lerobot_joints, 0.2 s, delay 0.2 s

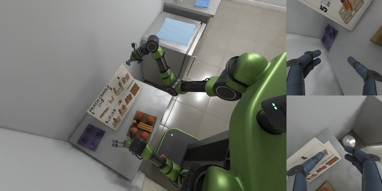R joints 12 34 116 35 -105 127, 648 -280 298, 41 -13 -90, -53 -84 -12, 51, tips 0 -35 145, 12 34 146, -12 33 146. L joints -5 -10 134 1 -107 31, 501 229 106, 78 26 -57, -47 -36 -81, 67, tips 0 43 145, 12 -42 146, -12 -42 147. Torso joints 621. Base. Camera 275 226 1036, 23 -37 -90, -89 -46 -4
{"right_j1.pos": 11.5, "right_j2.pos": 34.2, "right_j3.pos": 116.1, "right_j4.pos": 35.4, "right_j5.pos": -104.9, "right_j6.pos": 127.0, "right_grip.pos": 41, "right_thumb_x.pos": 0.0, "right_thumb_y.pos": -34.9, "right_thumb_z.pos": 144.8, "right_index_x.pos": 11.5, "right_index_y.pos": 33.8, "right_index_z.pos": 146.4, "right_middle_x.pos": -11.5, "right_middle_y.pos": 33.3, "right_middle_z.pos": 146.3, "left_j1.pos": -5.0, "left_j2.pos": -9.6, "left_j3.pos": 134.2, "left_j4.pos": 0.5, "left_j5.pos": -106.9, "left_j6.pos": 31.4, "left_grip.pos": 53, "left_thumb_x.pos": 0.0, "left_thumb_y.pos": 42.8, "left_thumb_z.pos": 145.3, "left_index_x.pos": 11.5, "left_index_y.pos": -41.5, "left_index_z.pos": 146.5, "left_middle_x.pos": -11.5, "left_middle_y.pos": -41.7, "left_middle_z.pos": 146.6, "t1.pos": 621.2, "forward.pos": 0.0, "left.pos": 0.0, "turn_left.pos": 0.0}

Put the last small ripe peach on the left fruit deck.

{"right_j1.pos": 11.5, "right_j2.pos": 34.2, "right_j3.pos": 116.1, "right_j4.pos": 35.4, "right_j5.pos": -104.9, "right_j6.pos": 127.0, "right_grip.pos": 41, "right_thumb_x.pos": 0.0, "right_thumb_y.pos": -35.1, "right_thumb_z.pos": 144.8, "right_index_x.pos": 11.5, "right_index_y.pos": 33.5, "right_index_z.pos": 146.4, "right_middle_x.pos": -11.5, "right_middle_y.pos": 33.5, "right_middle_z.pos": 146.3, "left_j1.pos": 0.7, "left_j2.pos": -5.0, "left_j3.pos": 130.4, "left_j4.pos": 12.5, "left_j5.pos": -103.0, "left_j6.pos": 65.0, "left_grip.pos": 53, "left_thumb_x.pos": 0.0, "left_thumb_y.pos": 43.2, "left_thumb_z.pos": 145.3, "left_index_x.pos": 11.5, "left_index_y.pos": -41.9, "left_index_z.pos": 146.5, "left_middle_x.pos": -11.5, "left_middle_y.pos": -42.1, "left_middle_z.pos": 146.6, "t1.pos": 621.2, "forward.pos": 0.0, "left.pos": -0.1, "turn_left.pos": 0.0}
